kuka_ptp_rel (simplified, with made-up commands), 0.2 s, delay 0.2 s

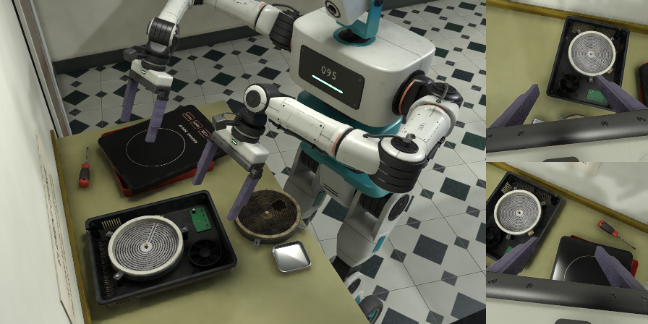R joints 123 68 -115 112 -93 68 46, 521 -319 232, 46 7 -89, 0 -100 -8, 121. L joints 101 20 -90 102 -105 84 84, 522 17 232, 46 -7 -88, 0 -100 8, 119. Torso joints 363. Base. Camera 967 634 1035, -48 -56 -68, -76 65 0

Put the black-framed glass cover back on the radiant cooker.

R: PTP_REL {A1 0.00, A2 0.10, A3 -0.01, A4 0.01, A5 0.01, A6 -0.02, A7 -0.08}
L: PTP_REL {A1 0.03, A2 -0.09, A3 -0.01, A4 -0.03, A5 0.00, A6 0.04, A7 0.04}
SET_base({forward -3.7, left 0.8, turn_left -6.43})
